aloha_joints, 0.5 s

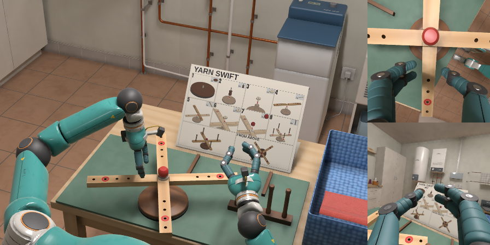R joints 44 37 -16 126 -10 -31 127, 590 -113 270, 86 41 31, 36 -91 19, 21, tips 0 -19 146, 12 18 146, -12 18 146. L joints 95 56 -43 92 -92 106 -101, 544 166 164, 5 -11 -99, -92 -39 -1, 46, tips 0 32 146, 12 -31 147, -12 -31 147. Torso joints 417. Base. Camera -645 -374 1225, 78 27 -57, 34 -94 2
[1.654, 0.978, -0.750, 1.613, -1.601, 1.855, -1.770, 0.36, 0.000, 0.032, 0.146, 0.012, -0.031, 0.147, -0.012, -0.031, 0.147, 0.773, 0.643, -0.281, 2.192, -0.179, -0.533, 2.222, 0.16, 0.000, -0.019, 0.146, 0.012, 0.018, 0.146, -0.012, 0.018, 0.146, 0.417, 0.000, 0.000, 0.000]

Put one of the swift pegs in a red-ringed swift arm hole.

[1.806, 0.923, -0.957, 1.483, -1.575, 1.870, -1.783, 0.37, 0.000, 0.032, 0.146, 0.012, -0.031, 0.147, -0.012, -0.031, 0.147, 0.647, 0.617, -0.180, 2.232, -0.144, -0.858, 2.275, 0.17, 0.000, -0.020, 0.146, 0.012, 0.019, 0.147, -0.012, 0.019, 0.147, 0.416, 0.000, 0.000, 0.000]
